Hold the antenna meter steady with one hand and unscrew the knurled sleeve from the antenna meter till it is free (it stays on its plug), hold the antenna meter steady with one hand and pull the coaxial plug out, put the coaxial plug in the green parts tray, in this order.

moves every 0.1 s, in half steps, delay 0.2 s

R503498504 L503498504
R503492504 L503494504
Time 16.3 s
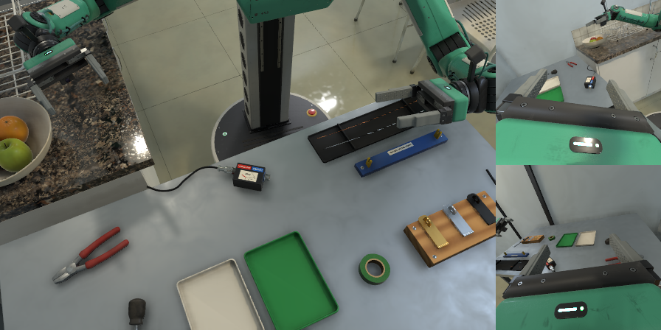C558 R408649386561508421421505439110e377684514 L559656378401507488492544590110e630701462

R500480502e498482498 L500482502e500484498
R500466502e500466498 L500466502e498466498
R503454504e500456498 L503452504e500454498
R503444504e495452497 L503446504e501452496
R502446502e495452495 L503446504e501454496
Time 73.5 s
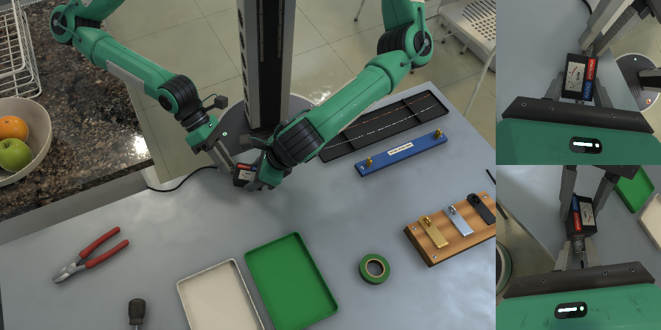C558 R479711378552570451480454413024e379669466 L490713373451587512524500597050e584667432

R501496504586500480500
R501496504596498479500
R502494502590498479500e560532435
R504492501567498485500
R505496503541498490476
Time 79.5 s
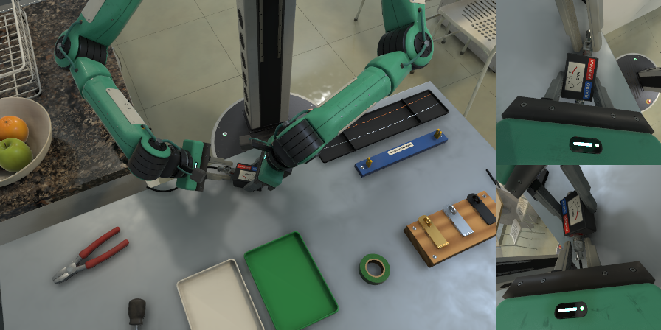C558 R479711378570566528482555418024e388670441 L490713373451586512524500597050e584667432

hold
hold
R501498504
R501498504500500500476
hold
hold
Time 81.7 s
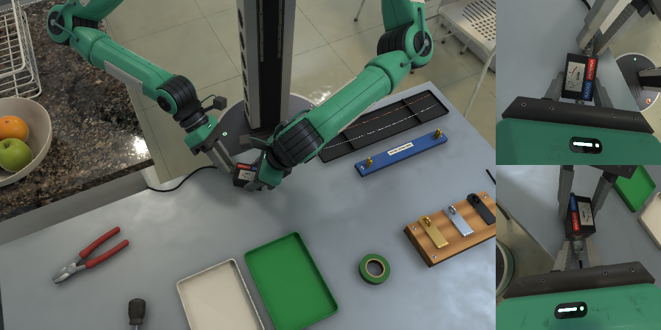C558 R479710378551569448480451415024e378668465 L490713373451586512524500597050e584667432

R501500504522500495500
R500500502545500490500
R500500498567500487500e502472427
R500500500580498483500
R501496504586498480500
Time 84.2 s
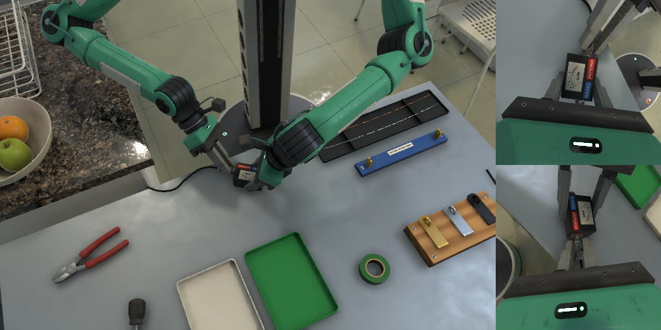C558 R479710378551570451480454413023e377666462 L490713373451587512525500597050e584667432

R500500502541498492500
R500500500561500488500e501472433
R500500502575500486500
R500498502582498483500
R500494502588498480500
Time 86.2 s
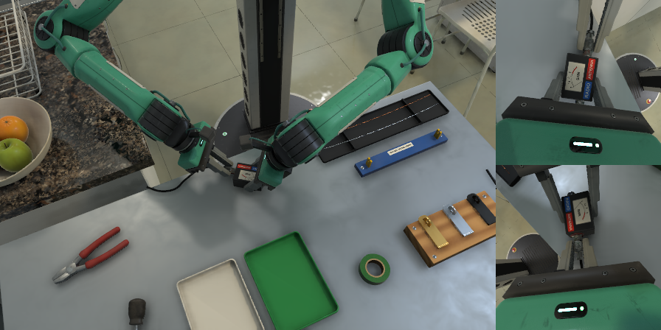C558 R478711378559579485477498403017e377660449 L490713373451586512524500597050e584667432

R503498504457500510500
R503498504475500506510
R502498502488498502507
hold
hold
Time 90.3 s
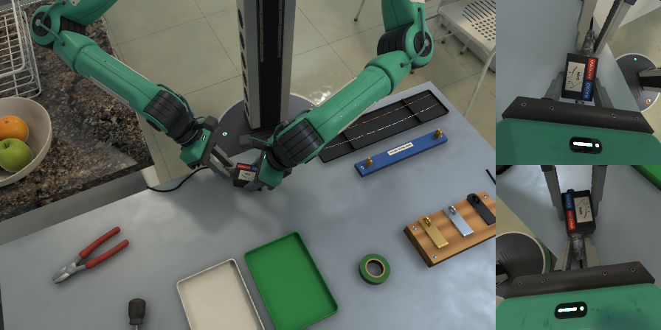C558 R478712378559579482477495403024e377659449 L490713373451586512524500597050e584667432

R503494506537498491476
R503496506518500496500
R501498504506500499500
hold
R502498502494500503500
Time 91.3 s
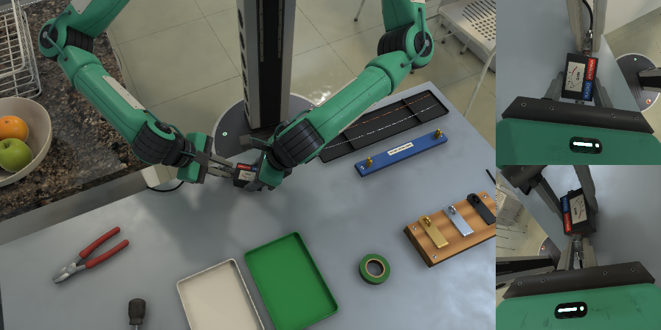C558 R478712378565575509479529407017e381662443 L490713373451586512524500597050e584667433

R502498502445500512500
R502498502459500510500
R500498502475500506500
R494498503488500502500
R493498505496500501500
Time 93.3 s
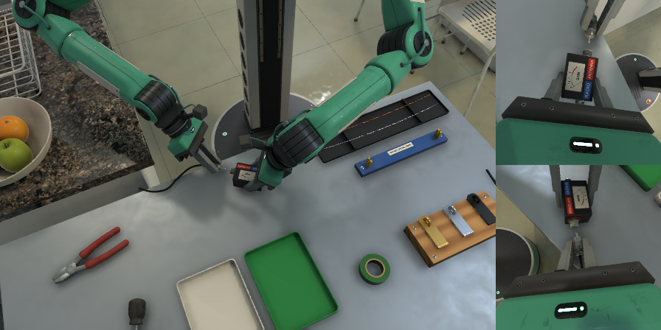C558 R471709379555576466477475406017e369650455 L490713373451586512524500597050e584667433

R506414459506514497500
R513416446508516497500
R523424432505516495500
R529436421505518495500 L502498502500500500526
R537452416506518497500
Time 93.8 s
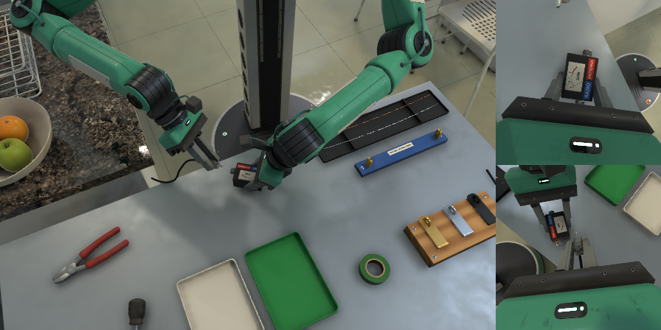C558 R472689367553577463465481409017e371648448 L490713373451586512524500597050e584667433

R542466413506516497500
R548482411505516495500 L501498504
R552498410505518495500 L503494504
R555512416506518497500 L510482501
R555524420506518497500 L520462497
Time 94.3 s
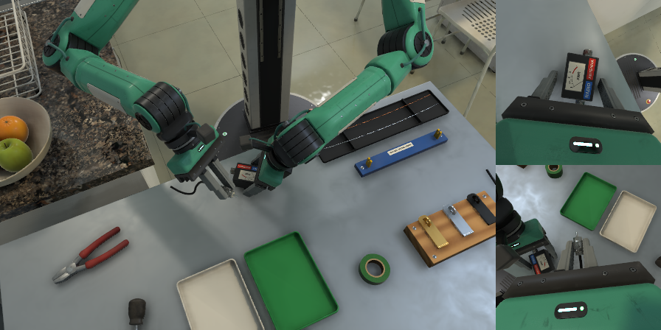C558 R483680343550577460450488414017e389661430 L490713373451586512524500597076e584667433

R558536425506518497500 L536438495
R559548431504518497500 L548420493
R558558437504518497500 L555414490e539472489
R555564446506516497500 L555418490e535472489
R551566457505516495500 L547432491e529474490
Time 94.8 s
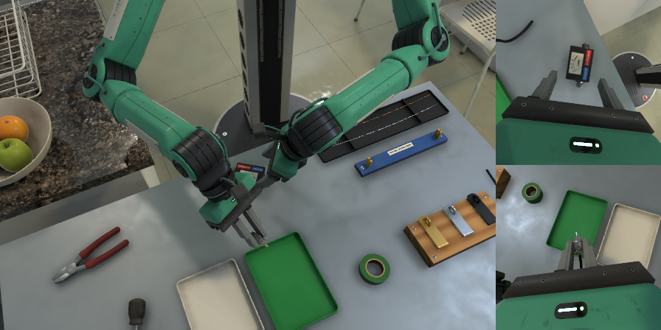C558 R498690321546578457436495423017e412668414 L499699371451586512524500597076e591663431

R542562468504514497500 L540446495
R528546480502510498500 L526464498
R515526492500506498500 L516478500
R504512499
L502496502
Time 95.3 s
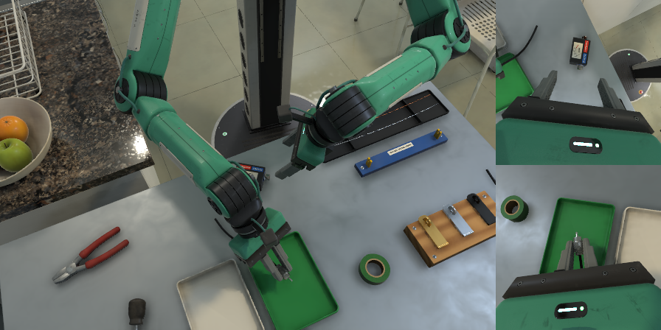C558 R509705311543579456428500431017e429673409 L509684369451586512524500597076e599657428

hold
hold
R508506497
R515514490500502502500
R516522488
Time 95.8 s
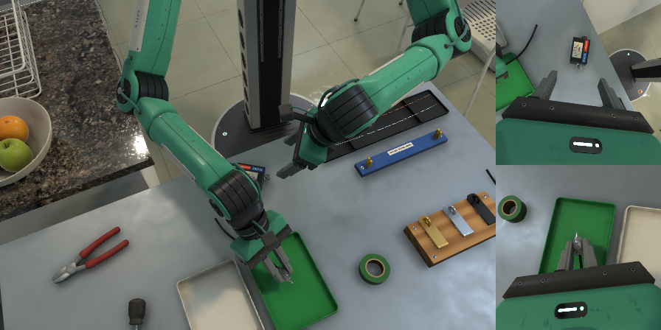C558 R509706311543579455427500431017e430673410 L510684368451586512524500597076e599656428

R515526490
R509522495
R502512500 L501498504
R500504502
hold
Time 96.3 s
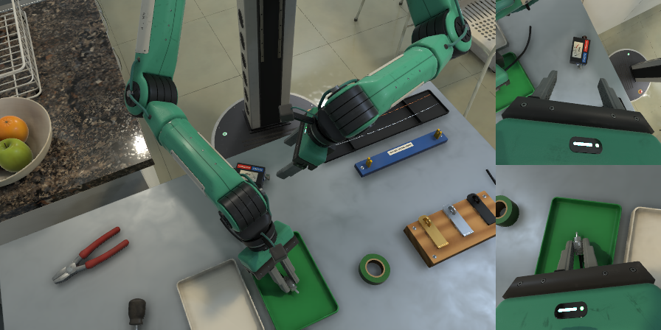C558 R512712307542579455427500432017e435674408 L510684368451586512524500597076e599656428

hold
R503496504500500500517
hold
hold
hold
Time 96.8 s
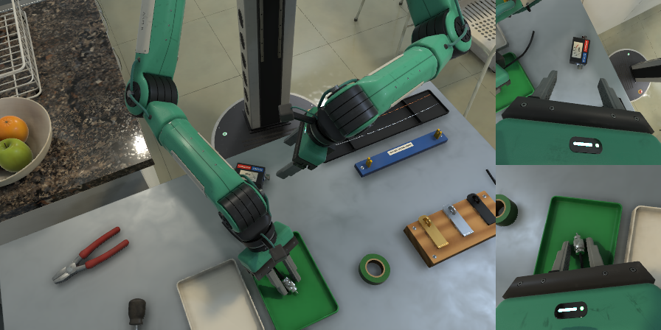C558 R512713307542579455427500432034e435674408 L509684368451586512524500597076e599656428

R501496504
R495482509
R488462514500500500506
R479434523
R474414532500500500508e466488501
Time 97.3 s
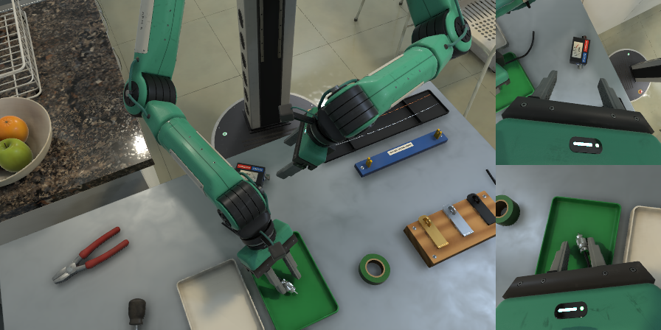C558 R512710308542579455427500432034e434674408 L510684368451586512524500597076e599656428

R470406534
R472408534
R477426525
R486450518
R493474511
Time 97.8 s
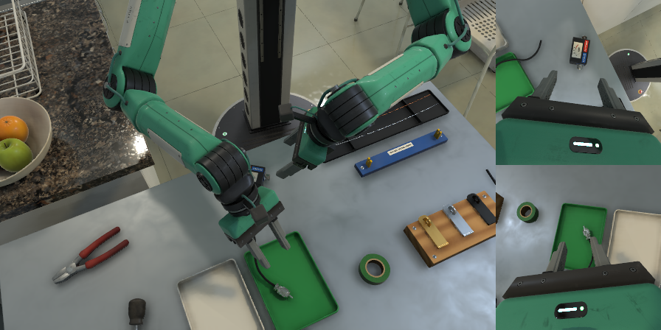C558 R504688316542579455427500432044e424670409 L509684368451586512524500597076e599656428

hold
hold
hold
hold
hold
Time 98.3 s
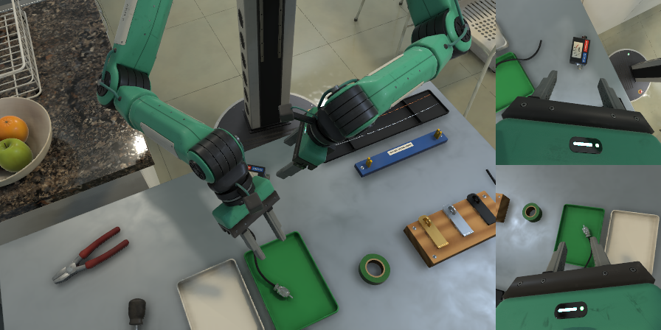C558 R503684317542579455427500432044e421668409 L509684368451586512524500597076e599656428

hold
hold
hold
hold
hold
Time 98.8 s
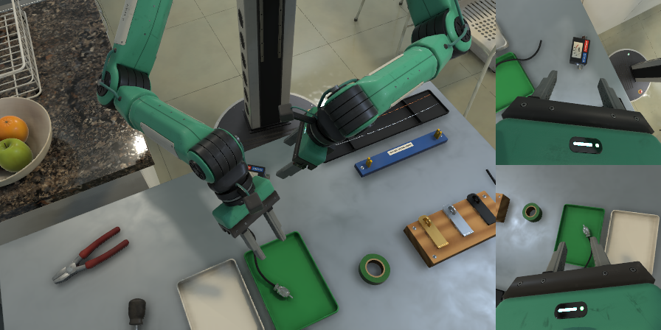C558 R503684318542579455427500432044e421668409 L509684368451586512524500597076e599656428

done
